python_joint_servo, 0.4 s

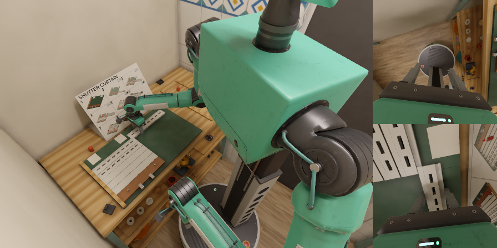R joints -13 18 24 90 21 -85 131, 335 -526 22, 0 0 -100, 44 -90 0, 49. L joints 18 29 -67 123 28 -102 73, 303 81 167, 0 0 -100, 0 -100 0, 74. Torso joints 945. Base. Camera 400 317 980, -27 -60 -75, -91 41 0
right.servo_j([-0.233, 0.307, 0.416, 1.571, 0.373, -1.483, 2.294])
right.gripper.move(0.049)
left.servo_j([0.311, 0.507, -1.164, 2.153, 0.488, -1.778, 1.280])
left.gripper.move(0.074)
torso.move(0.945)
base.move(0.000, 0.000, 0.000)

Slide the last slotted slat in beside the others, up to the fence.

right.servo_j([-0.175, 0.293, 0.380, 1.544, 0.336, -1.495, 2.319])
right.gripper.move(0.039)
left.servo_j([0.311, 0.506, -1.164, 2.153, 0.488, -1.779, 1.280])
